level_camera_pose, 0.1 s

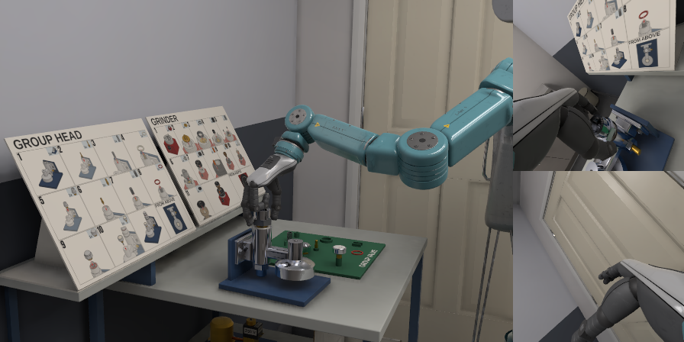R 793 123 1955, -94 2 34, 31 -32 89, 96, tips 15 -12 123, 21 106 124, 4 106 125. L 15 331 1220, 0 100 1, 76 0 64, 34, tips 16 -13 124, 15 -81 126, 6 -44 74. Base. Camera 485, 0 19 98, 100 -1 0
R698531739406502534531468589096t500500500i500500500m500500500 L504583555500600501576500564034t500500500i500500500m500500500 B500500500

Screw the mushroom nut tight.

L504583555501600500551500586028t500496500i500504500
